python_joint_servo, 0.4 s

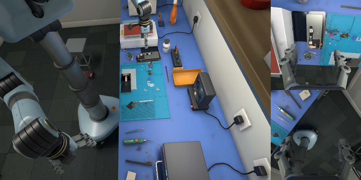R joints 29 0 85 0 -114 0, 515 -241 300, 0 0 -100, 0 -100 0, 104. L joints -35 54 106 46 -64 62, 213 472 149, 3 0 -100, 74 -68 2, 89. Torso joints 709. Camera 749 -146 853, -40 35 -85, 74 67 -6
right.servo_j([0.508, 0.000, 1.486, 0.001, -1.995, 0.000])
right.gripper.move(0.104)
left.servo_j([-0.606, 0.940, 1.850, 0.809, -1.118, 1.079])
left.gripper.move(0.089)
torso.move(0.709)

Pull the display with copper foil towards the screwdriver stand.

right.servo_j([0.508, 0.000, 1.483, 0.000, -1.991, 0.000])
left.servo_j([-0.604, 0.935, 1.842, 0.809, -1.117, 1.068])
torso.move(0.705)
